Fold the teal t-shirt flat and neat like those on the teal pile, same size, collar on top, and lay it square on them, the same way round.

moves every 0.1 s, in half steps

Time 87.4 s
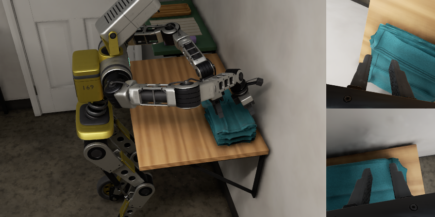C539 R594767568546589509523498403030e521703511 L560767561534591478478531592030e509711636

R491488528 L493488526502502500500e501480526
R493490528500502498500 L493492526
R495494524 L495494522502500500500
R495498518498500500500 L497496518
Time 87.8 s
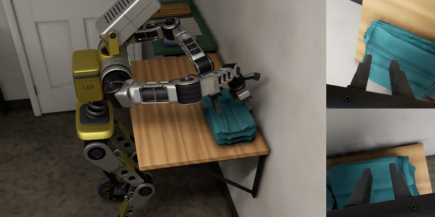C539 R593765574546588509522498402030e522701514 L558765566534592479478530593030e509708642

R498500508 L498498510502500500500
hold
R500500500
hold
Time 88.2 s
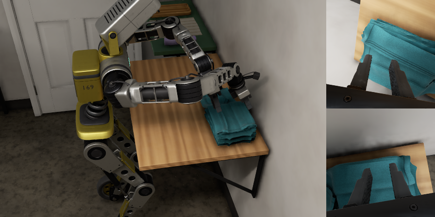C539 R592765574546588508522497403030e522701515 L558765566534592479478529593030e509707643

R498500504500500500522 L500500502500500502522
R497500518e501492514 L497500518502500502500
R495498534502502502500 L495498534506502500500
R492496546 L494496548506502498500
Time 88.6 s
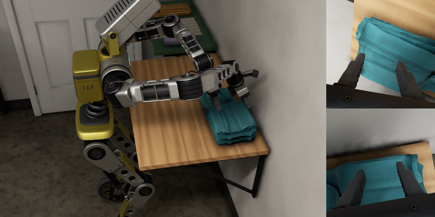C539 R592765578546588508522498402052e523700518 L558765570533592481479527594052e509707646

R492498552502500500500 L494498554508500500500
R490500560502500500500 L492500560508500500500
R489500566502502502500 L489500566508502500500e494482548
R489500572504502502500 L491500572510500500500e490480550
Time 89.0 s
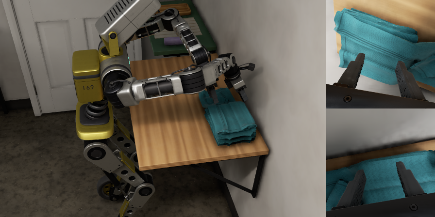C539 R590765591545589509521500402052e526700528 L556764583534593486480522595052e509703657

R489502574 L491502576512500500500e490488552
R487504576502500500500 L489504580512502502500e488490556
R487506582504500502500 L489506582512502502500e484488555
R487508584504502502500 L489508584512500500500e482490555
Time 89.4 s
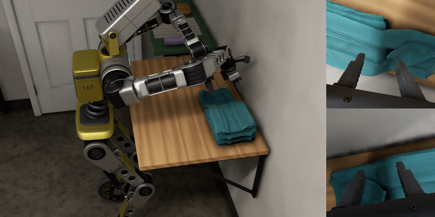C539 R587766611544589511520503402052e528701541 L553765603533594495481512597052e506701669

R487510582 L489510584512500500500e480494555
R487514582504502500500 L489514584512502500500e480498553
R487516580 L489518580512502500500e478498551
R489520576504500502500 L491520576512500500500
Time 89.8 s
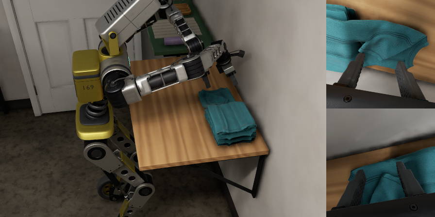C539 R584769629543589513519505402052e527705557 L551769621533594503481504598052e501700681

R489522572504500502500 L491522574510500500500
R489526566 L491526568510502500500
R490530562502502500500 L492530562510502500500
R492532552504502500500 L494532550510500500500
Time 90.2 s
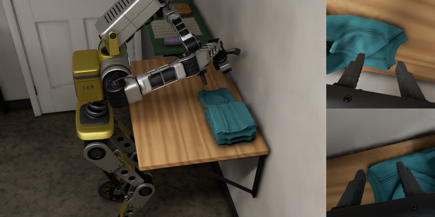C539 R581775643542590514518507402052e524713572 L549775636533594510482496598052e497702690

R494534542 L494536542508500502500
R497536528502500500500 L497536530506500502500e498508508
R497534520 L499532520506500500500
R500520510 L500520510
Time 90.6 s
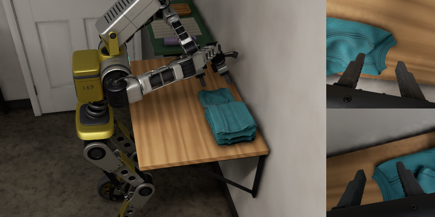C539 R581782649542590515517508402052e521720579 L548782642532594514483491598052e496704692

hold
hold
hold
hold
R500508500498500500503 L500508502498500500500
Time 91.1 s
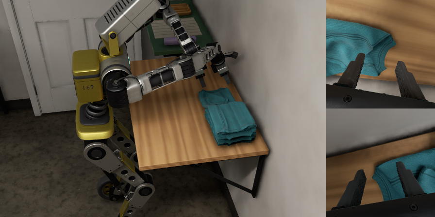C539 R581783649542589515517508402052e521720580 L548783642532594514482491598052e496705692

R500518502496500500500 L498518502496500500500
R498526504494500500500 L498526504494500500500
R498528504494500500500 L498528504492500500500
R500522504494500500500 L498522504494500500500
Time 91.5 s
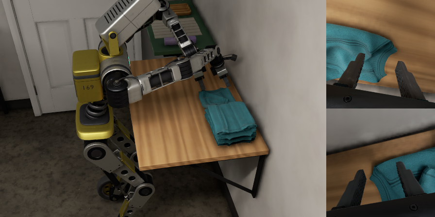C539 R581787650542590512518505402052e518725584 L548788643532594510482496598052e496708695

R500516504 L500516502496500500500
R496512508498498498500 L500514502496500500500
R494510512498496498500e492530508 L498514502
R498512504496500498500e490552504 L498514502496500500500
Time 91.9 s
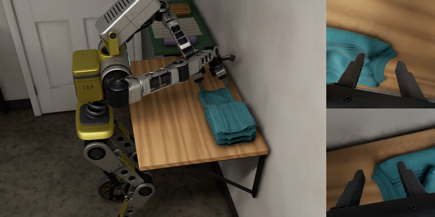C539 R579791652543590510519502402055e516729587 L548791643532594507483498598052e496710696

R504514488496504500500e496540502 L500518502494500500500
R506508490e498516498 L498528506494500502500
L498526504494500502500
hold
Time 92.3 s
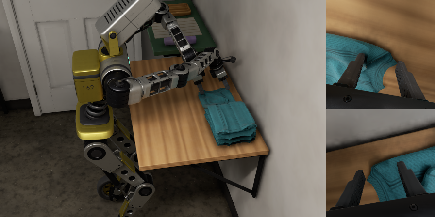C539 R580792650543590508518500402055e515735587 L547796644531595503482503598052e495714698

hold
R500500500500500498505
R498504502498494498500 L500502500500500498500
R498508502496486496500 L500504502
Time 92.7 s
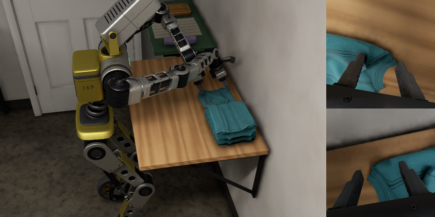C539 R580793650544590509521499402060e516735587 L547796644532595503483503598052e495714698

R496510504496484496500 L498508502498500498500
R496512504496484496500 L498510500
R496516506496484496500 L498510502498500498500
R498518504496486496500 L500508502498502496500
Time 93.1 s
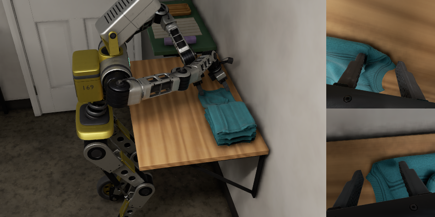C539 R579795651545588511531496405060e517737584 L547798644534594502482504598052e494715699

R498518502498484494500 L500510500498502496500
R498518502498486494500 L500510500496500498500
R498516502498492498500 L500510502
R498514504 L498508502498500498500
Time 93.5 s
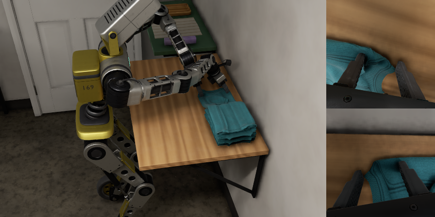C539 R579800652547587514540493409060e518739582 L547801645536593499483507598053e493717700

R498512504 L498508502
R498510502 L500506500500500498500
L500504500500500498500
hold
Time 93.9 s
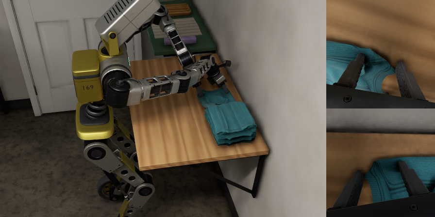C539 R579801652547587514540493409060e517740583 L547801645537593499483508598053e493718700

hold
hold
R500506500500500500497 L500504500500500500497
R500506498 L502504498500500500496
R502506496498500502497 L502504496498500502497
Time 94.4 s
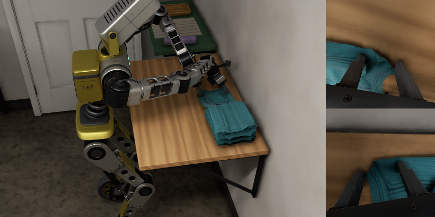C539 R579801652548587514540493409054e517740583 L547801645537593499483508598047e493718700

R502506494498500502500 Le504496494
R502506494500500500497 L502504496500500500497
R504506492 L502504494
R504506492498500500497 L502504494498500500497
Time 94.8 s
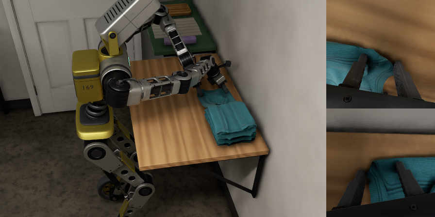C539 R579801652548587515541493409048e518740582 L547801644537593499483508598041e494717699

R504506492
R504506492498502502497 L502504496500500500497
L502504494
R504506492500502500497 L502504494500500500497
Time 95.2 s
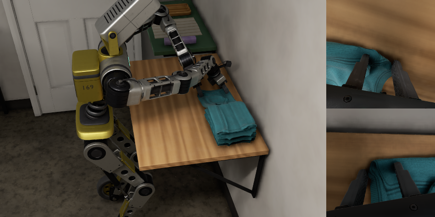C539 R579801651547587514541493409045e518740582 L547801643537593499483508598039e494717699

R504506492
R504504494500500502497 L500504496500502502497
R502506494
R502506494500500500497 L500504498500500500497
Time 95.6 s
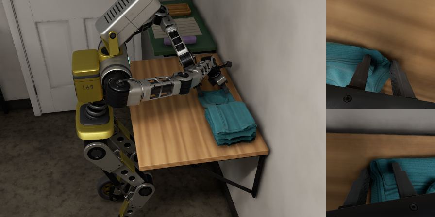C539 R580801650547587514541493409036e519740581 L547801642537593499484508598030e495717699

R502506494 L500504496
R504506494500502502497 L500504496500500500497
L500504496
R502506494500500502497 L500504498500500502497
